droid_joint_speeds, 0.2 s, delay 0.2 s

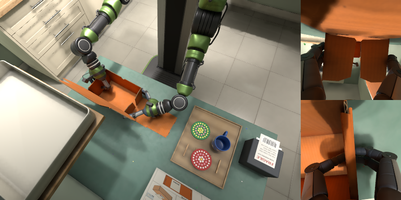R joints -3 6 84 38 -74 84, 564 -143 31, 27 -5 -96, -6 -100 4, 11, tips 0 -15 128, 12 14 130, -12 13 130. L joints 8 12 52 89 -55 145, 552 64 43, -3 -94 -34, 100 -4 1, 126, tips 0 95 133, 12 -65 147, -12 -66 147. Torso joints 718. Base. Camera 765 316 753, -33 -23 -91, -48 88 -5

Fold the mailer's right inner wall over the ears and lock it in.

[0.00, 0.00, 0.00, 0.00, 0.00, 0.00, 0.92, 0.000, -0.007, 0.004, 0.000, -0.010, 0.003, 0.000, 0.007, 0.002, 0.00, 0.00, 0.00, 0.00, 0.00, 0.00, 0.00, 0.000, 0.000, 0.000, 0.000, 0.000, 0.000, 0.000, 0.000, 0.000, 0.000, 0.000, 0.000, 0.00]
